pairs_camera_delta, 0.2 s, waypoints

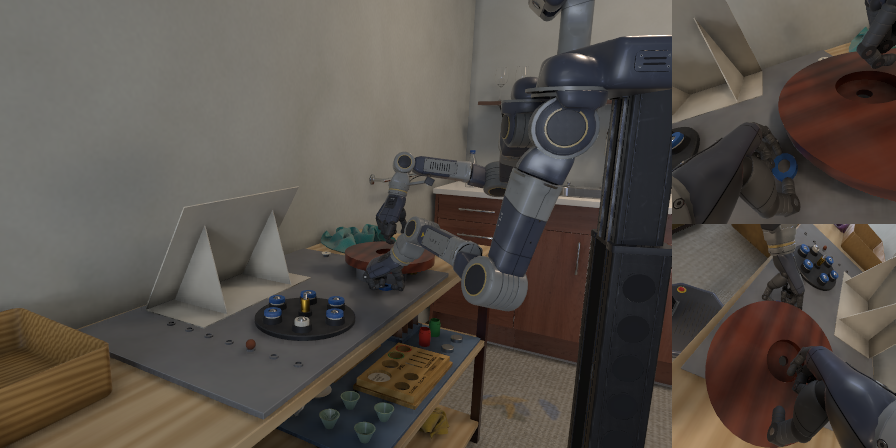R 193 49 1526, 19 88 43, -60 46 -66, 30, tips 16 16 107, 16 78 108, 6 43 74, -10 40 66, -22 39 59. L 133 180 1343, 12 86 50, 93 9 -37, 21, tips 17 -21 106, 17 -70 107, 6 -43 71, -9 -41 64, -21 -39 58. Base. Camera 455, 1 -98 -20

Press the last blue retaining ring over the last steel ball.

R: position x=+0 y=+0 z=+0 grip=-1 thumb thumb_x=+0 thumb_y=+1 thumb_z=+0 index index_x=+0 index_y=-1 index_z=+0 middle middle_x=+0 middle_y=+0 middle_z=+0 ring ring_x=+0 ring_y=+0 ring_z=+0 little little_x=+0 little_y=+0 little_z=+0 | L: position x=-2 y=-17 z=-10 rotation rx=+0.0 ry=+0.0 rz=+0.1 grip=-4 thumb thumb_x=+0 thumb_y=-2 thumb_z=+0 index index_x=+0 index_y=+2 index_z=-1 middle middle_x=+0 middle_y=+0 middle_z=-3 ring ring_x=-1 ring_y=+0 ring_z=-3 little little_x=+0 little_y=+0 little_z=-2 | base forward=+0 left=+0 turn_left=+0.0
